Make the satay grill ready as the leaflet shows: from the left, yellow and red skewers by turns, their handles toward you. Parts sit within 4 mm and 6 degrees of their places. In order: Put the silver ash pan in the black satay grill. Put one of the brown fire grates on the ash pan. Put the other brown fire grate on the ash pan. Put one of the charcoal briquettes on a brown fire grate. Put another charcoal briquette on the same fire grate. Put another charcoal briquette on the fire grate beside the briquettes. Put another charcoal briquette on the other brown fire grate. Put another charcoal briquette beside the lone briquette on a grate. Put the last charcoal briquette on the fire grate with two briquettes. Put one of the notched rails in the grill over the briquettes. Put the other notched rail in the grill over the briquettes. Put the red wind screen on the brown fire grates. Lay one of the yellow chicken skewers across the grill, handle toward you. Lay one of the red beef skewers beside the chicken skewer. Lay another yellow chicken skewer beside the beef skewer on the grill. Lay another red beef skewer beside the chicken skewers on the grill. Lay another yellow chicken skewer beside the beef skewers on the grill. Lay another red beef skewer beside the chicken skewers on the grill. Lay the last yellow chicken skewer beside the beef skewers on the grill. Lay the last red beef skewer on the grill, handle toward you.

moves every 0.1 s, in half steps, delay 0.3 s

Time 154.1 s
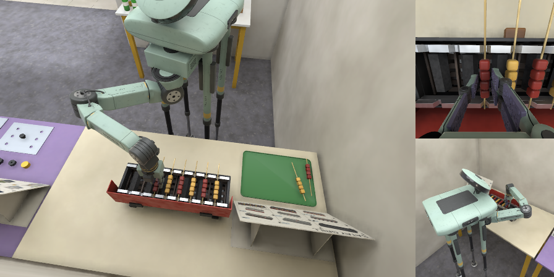C557 R449712338500600500599500487026e381660396

R500462500
R500482500
R500496500
hold
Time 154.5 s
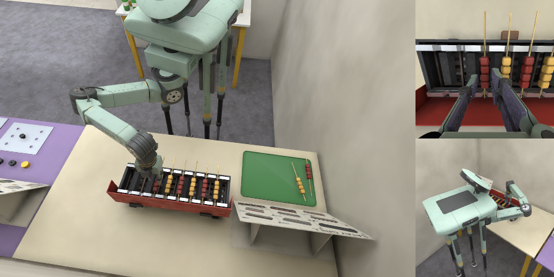C557 R449702338500600500599500486026e382655397

hold
B498502500
B495509500
B490518499
B486526499
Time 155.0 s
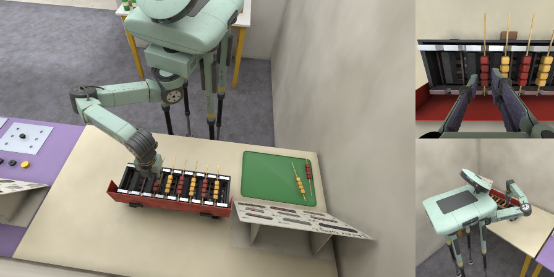C557 R449701338500600500599500486026e382655397

B482532499
B480536499
B479537498
B480536498
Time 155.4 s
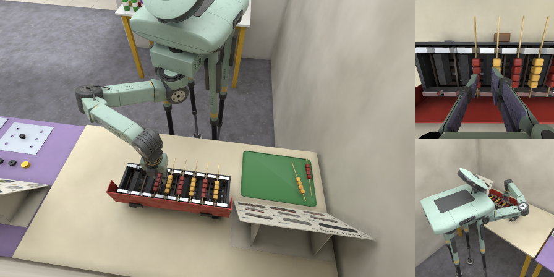C557 R458702339500600500599500486026e393655398

B483530499
B487523500
B492514500
hold
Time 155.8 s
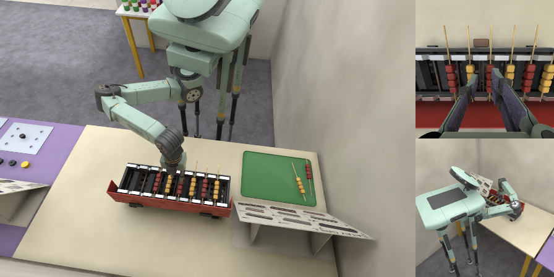C557 R473701340500600500599500486026e407655400

hold
hold
hold
hold
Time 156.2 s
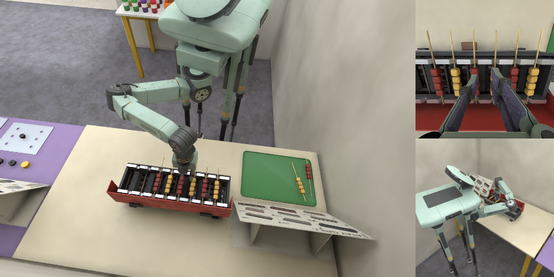C557 R481701341500600500599500486026e415655400

hold
R503500500
R522502502
R547504501500498500500
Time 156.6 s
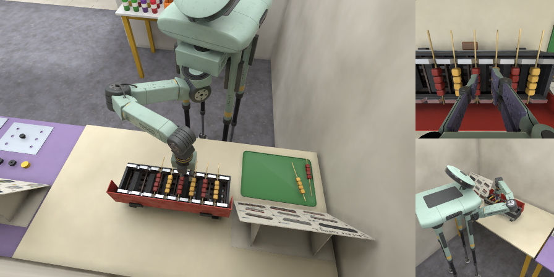C557 R480702341500600500599500486026e414655400

R577506502500496500500
R602508503500494500500
R618508505500494500500
R623508504500494500500
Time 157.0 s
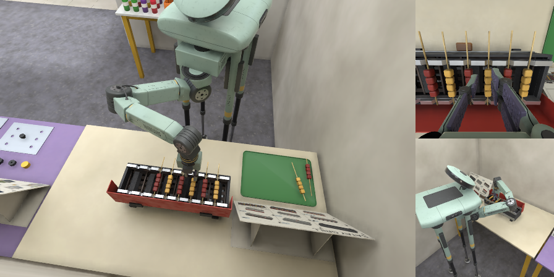C557 R487702341500600500599500487026e416655398

R623508504500494500500
R623510504500494497500
R623510504500494497500
R625510505498492499500
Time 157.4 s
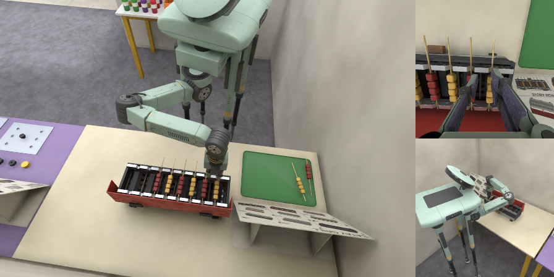C557 R512704342499600500600501491026e429652383

R626508504498492499500
R623508504500494497500
R623510504501494498500
R623510504498494499500
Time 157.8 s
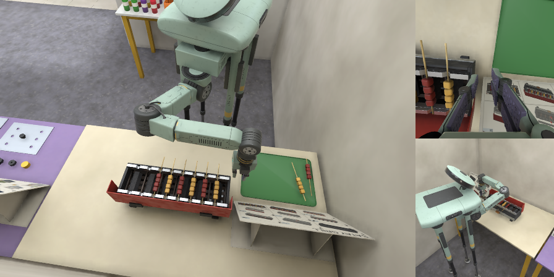C557 R538706343499600500600501496026e449650369

R626510504498494499500
R624510503498494499500
R622508503498494499500
R622508503498494499500
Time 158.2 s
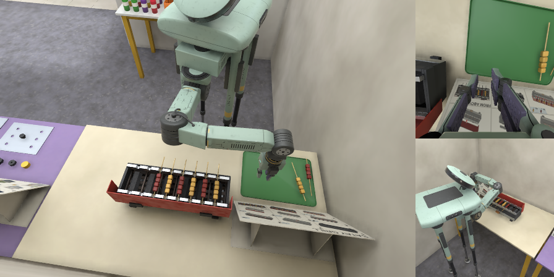C557 R564708344499600500600501501026e472651360

R622510503498494499500
R614516503500494497500
R603530501500494497500
R586546500498494499500
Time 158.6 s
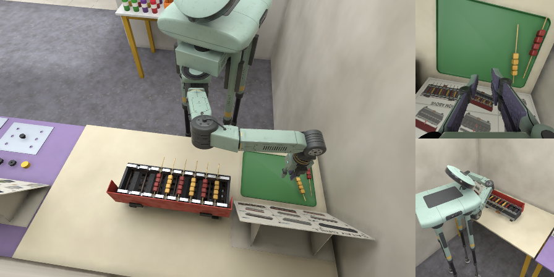C557 R593710344499600500600501505026e505654359

R563568501
R541580499
R518572496
R505554496
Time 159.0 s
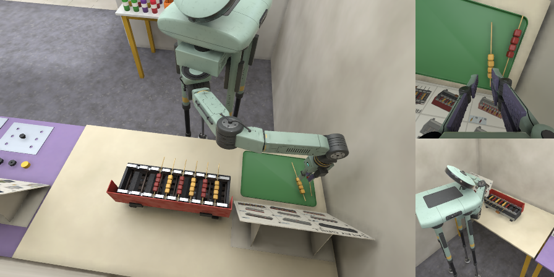C557 R612719345499600501600501509026e524661363

R500528500
R498508499
hold
hold
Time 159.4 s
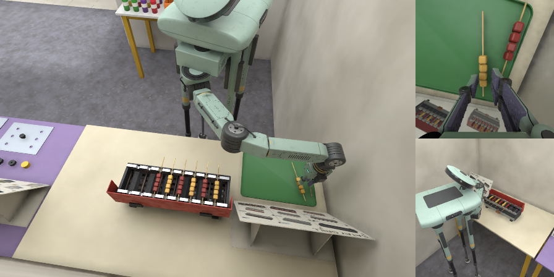C557 R614730345499600500600501509026e526666362

R500500500
hold
R499506502
R495514504498498499500
R493526502
R496536499
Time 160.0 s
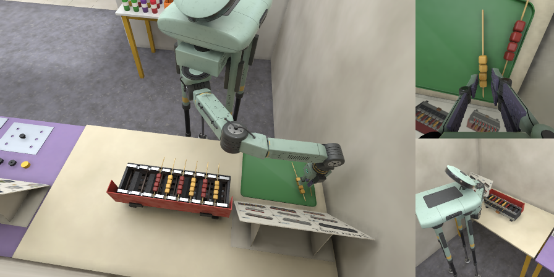C557 R614731345500600500600500509026e526667362

R497540500
R500534500
R500520500
hold
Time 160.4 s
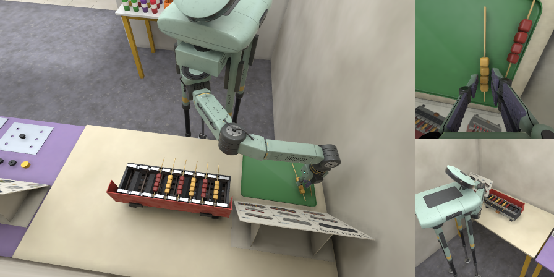C557 R613737345500600499599500510026e524670361

hold
hold
R500500500500500500489
hold
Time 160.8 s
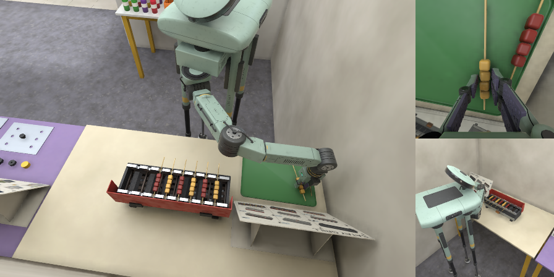C557 R613740345500600499599500510026e524671361

hold
hold
hold
hold
R500486500500500500496
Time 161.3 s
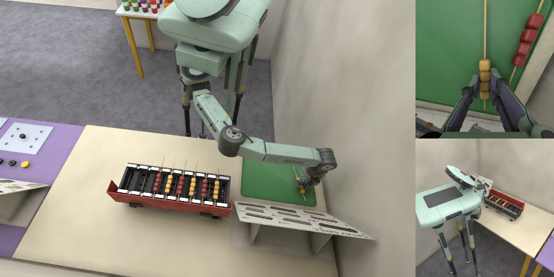C557 R613740345500600499599500510018e524671361

R500464500
R496436499
R487410500
R468394498502502501500
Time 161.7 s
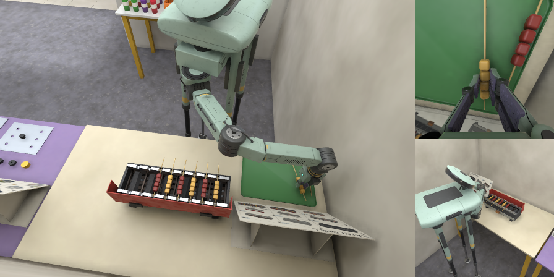C557 R613737345500600499599500510017e524670361

R446392498e447436497
R420408496502504501500
R398432497500504500500
R384458496502504501500
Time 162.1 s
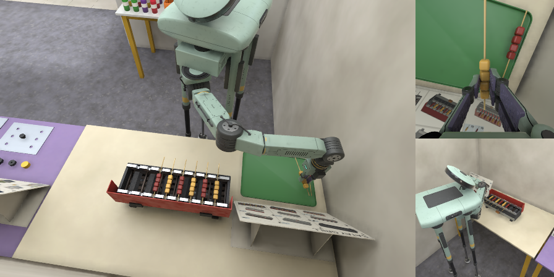C557 R607717345500600499600500509017e517659361

R375478495502506501500
R374492496
R370496495502504501500
R371498496503506502500
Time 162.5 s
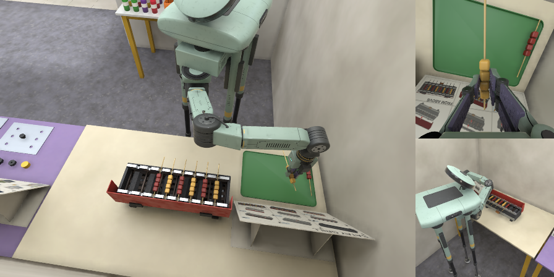C557 R584706345501600499600499506017e494651359

R370500495503506502500
R370500495502506501500
R370498495
R371498496502504501500e391500550
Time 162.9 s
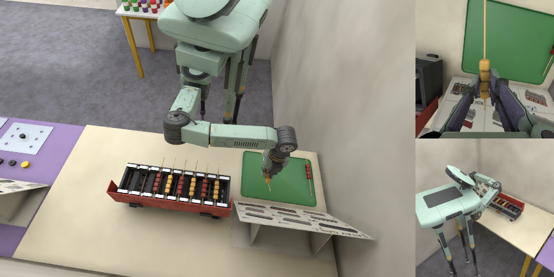C557 R557705344501600499600499502017e468649362

R370500495502506501500
R372500495502506501500
R371500496502506501500
R371498496
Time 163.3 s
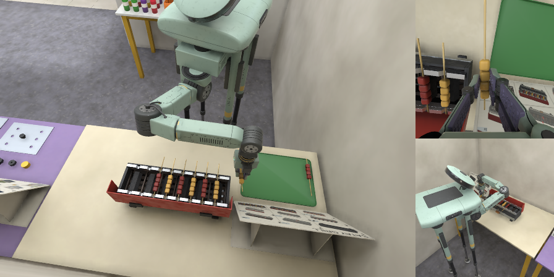C557 R533705343501600499600499499017e449650369

R371498496502504501500
R374498496500506503500
R372500495500506503500
R372498495502504501500
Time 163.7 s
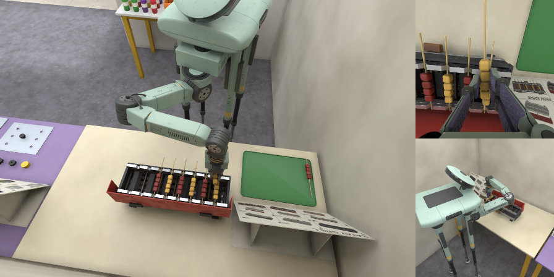C557 R503704342501600500600499495017e424654387

R370498495502504501500
R371498496502506501500
R372498495499506502500
R377498496499506502500e471506566
